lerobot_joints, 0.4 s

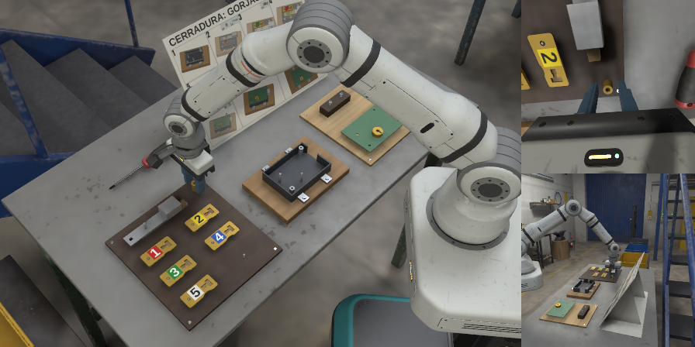R joints 11 51 89 0 40 120, 648 -110 25, -1 0 -100, 76 -65 -1, 32. Torso joints 589. Base. Camera 415 720 1124, 6 -62 -78, -100 -9 0
{"j1.pos": 10.5, "j2.pos": 51.3, "j3.pos": 89.3, "j4.pos": -0.1, "j5.pos": 39.8, "j6.pos": 120.4, "grip.pos": 29, "t1.pos": 588.9, "forward.pos": 0.0, "left.pos": 0.0, "turn_left.pos": 0.0}

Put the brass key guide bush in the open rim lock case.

{"j1.pos": 10.3, "j2.pos": 51.5, "j3.pos": 89.3, "j4.pos": -0.8, "j5.pos": 39.5, "j6.pos": 121.2, "grip.pos": 0, "t1.pos": 588.9, "forward.pos": 0.0, "left.pos": 0.0, "turn_left.pos": 0.0}
